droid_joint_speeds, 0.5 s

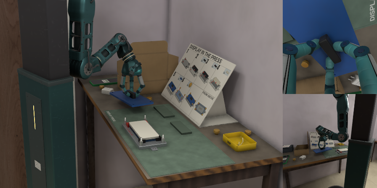R joints -13 -13 123 -41 -102 -107, 313 -20 76, 0 0 -100, -31 95 -1, 31, tips 0 -28 153, 14 8 152, -24 14 153. Torso joints 756. Base. Camera -915 -1381 731, 65 68 -34, 73 -68 2

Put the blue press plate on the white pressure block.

[0.89, -0.17, 0.33, 0.18, 0.25, -0.57, 0.89, 0.000, 0.000, 0.000, 0.000, 0.000, 0.000, 0.000, 0.000, 0.000, 0.000, 0.000, 0.000, 0.000]
